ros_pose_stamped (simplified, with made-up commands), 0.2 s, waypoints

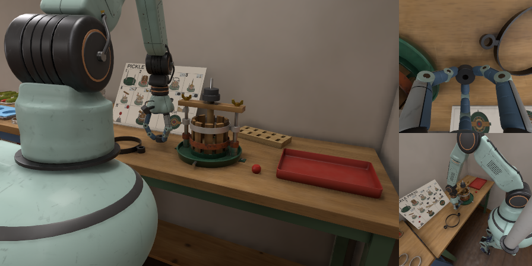R 429 107 47, -1 0 -100, 48 88 0, 31, tips 0 -24 146, 21 11 146, -20 11 146. Base. Camera -321 -384 366, 86 39 -32, 42 -91 2
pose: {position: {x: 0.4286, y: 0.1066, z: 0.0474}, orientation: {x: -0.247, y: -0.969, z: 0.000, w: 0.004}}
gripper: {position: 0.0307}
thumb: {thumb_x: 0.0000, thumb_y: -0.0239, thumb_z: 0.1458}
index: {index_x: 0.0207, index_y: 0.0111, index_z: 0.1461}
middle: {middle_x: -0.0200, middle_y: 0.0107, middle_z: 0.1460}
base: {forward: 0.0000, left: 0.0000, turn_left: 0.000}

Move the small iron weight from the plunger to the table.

pose: {position: {x: 0.4286, y: 0.1066, z: 0.0214}, orientation: {x: -0.247, y: -0.969, z: -0.001, w: 0.002}}
gripper: {position: 0.0164}
thumb: {thumb_x: 0.0000, thumb_y: -0.0123, thumb_z: 0.1411}
index: {index_x: 0.0044, index_y: 0.0020, index_z: 0.1385}
middle: {middle_x: -0.0039, middle_y: 0.0018, middle_z: 0.1385}
base: {forward: 0.0003, left: 0.0002, turn_left: -0.001}
